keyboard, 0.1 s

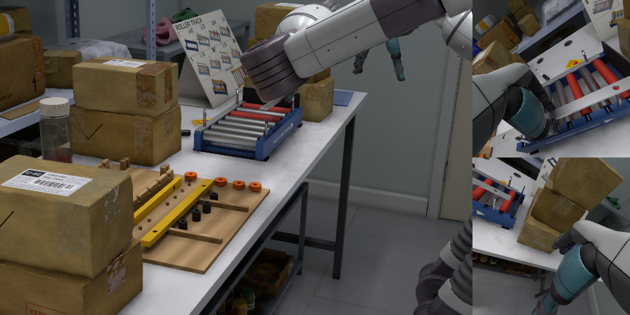R 447 451 2033, 0 100 0, -80 0 60, 119, tips 21 -14 152, 30 130 154, 6 130 155. L 137 475 1823, -4 100 0, 97 4 -25, 6, tips 21 -38 153, 24 -73 155, 9 -56 79. Base. Camera 617, 1 34 94, 100 -3 0

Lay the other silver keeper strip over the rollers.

L> d1 f1 w1 x6
